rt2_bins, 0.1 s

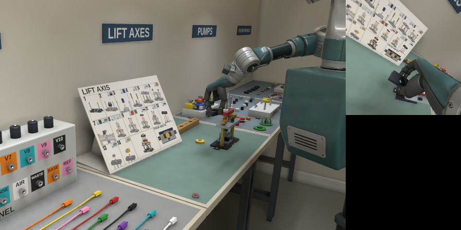R 506 -34 178, -1 1 -100, 97 25 -1, 26, tips 15 25 124, 24 66 125, 6 66 126, -10 43 56, -22 42 51. Base. Camera -406 837 504, 77 -57 -27, -58 -81 5

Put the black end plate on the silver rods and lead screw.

0 135 115 140 128 127 132 228 128 128 128 128 128 128 128 128 128 128 128 128 128 128 128 128 128 128
